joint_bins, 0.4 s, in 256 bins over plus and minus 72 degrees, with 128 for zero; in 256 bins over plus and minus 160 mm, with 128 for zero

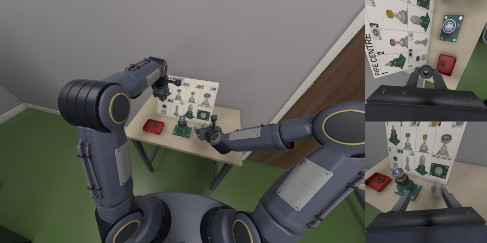R joints -5 29 18 129 35 -35 130, 499 -53 147, 78 26 -56, 32 -95 0, 80. L joints -37 34 -37 75 -7 57 91, 602 187 267, 38 7 -92, -92 12 -37, 34. Torso joints 479. Base. Head 7 48. Camera 51 9 691, 66 8 -75, 12 -99 0

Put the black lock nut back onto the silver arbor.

142 149 127 122 106 114 138 185 129 145 136 119 139 147 135 53 128 128 128 128 128 128
